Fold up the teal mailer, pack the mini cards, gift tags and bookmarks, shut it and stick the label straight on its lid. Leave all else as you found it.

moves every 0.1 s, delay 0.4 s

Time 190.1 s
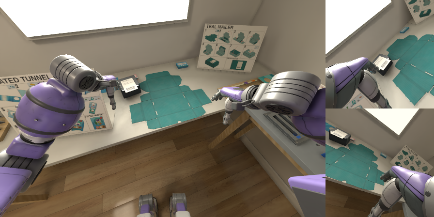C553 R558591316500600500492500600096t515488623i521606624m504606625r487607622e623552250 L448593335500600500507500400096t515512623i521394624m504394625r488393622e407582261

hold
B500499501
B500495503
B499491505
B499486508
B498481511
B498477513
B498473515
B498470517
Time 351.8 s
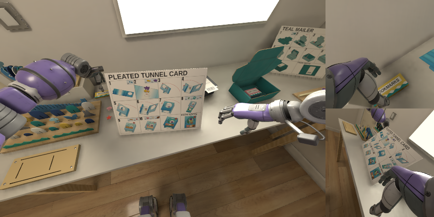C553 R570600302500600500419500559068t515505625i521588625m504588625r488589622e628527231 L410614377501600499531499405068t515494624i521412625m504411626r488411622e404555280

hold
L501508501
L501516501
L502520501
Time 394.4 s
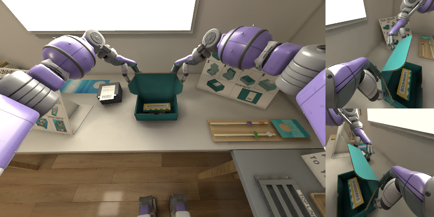C553 R518594363478589461430513570034t515522624i521571625m504571626r488571621e583538303 L466594362523589461432487428033t515478624i521429626m504429625r488429622e421550293

Rt501503500 Lt501498500
hold
R500500499
R500500498 L501500500t501497500
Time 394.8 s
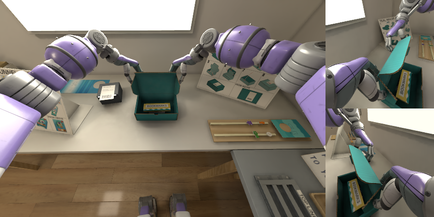C553 R516594363478589461430513570035t514521625i521571625m504571626r488571621e582537303 L467594362524589462432487428034t514478624i521429626m504429625r488429622e421550293

Rt502503500
Lt502497500
hold
Ri501499501
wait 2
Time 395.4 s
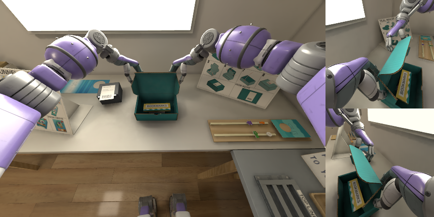C553 R516594363478589461430513570034t514523625i521571625m504571626r488571621e582537303 L468594362524589461432487428034t514478625i521429626m504429625r488429622e421550293

R499500500t501502500m500495500r500495500 Lt500493500i500506500m500505500r500505500
R498500500t500501500 L501500500
R497500500i500500499m500494500 L502500500i500501500m500505500r500505500
R496500501t501505499i500496499m500500499r500495500 L503500499t501496499i500503499m500500499r500506500
R497500499502500500500t502510498i499494499m500500499 L503500498501500499500t502492497i500505498m500500499
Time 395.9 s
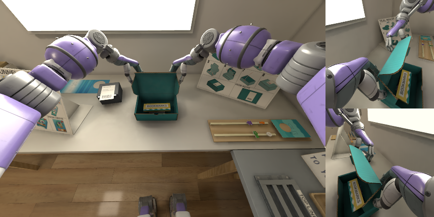C553 R516594363478589461430513570033t515523625i521571626m504571626r488571621e582537303 L468594362524589461432487428034t515478625i521429626m504429625r488429622e421550293

R497501496504500501500t502514497i499492499m500499499 L503501495503500498500t502487496i500507498m500501499
R499504489508500504500t501514497 L501503488508500496500
R500507481513499507500i500494499r500499500 L500505481514500493500i500505499
R501509476516500509500i500494499m500498500 L500508476517500492500t502491498i500505499
